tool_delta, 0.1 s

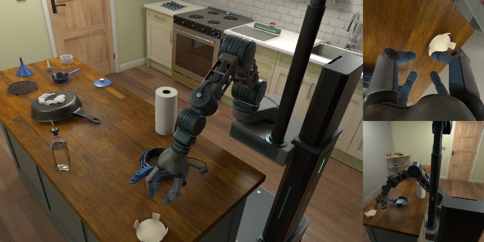R -25 739 660, -32 90 -31, -82 -42 -39, 55, tips 0 -37 157, 38 0 158, 0 37 158, -38 0 158. Base. Camera 818, 3 56 83, 100 -5 0

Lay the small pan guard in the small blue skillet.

R520507507494503496494t500502500i496500499m500496499r503500499 B500500500
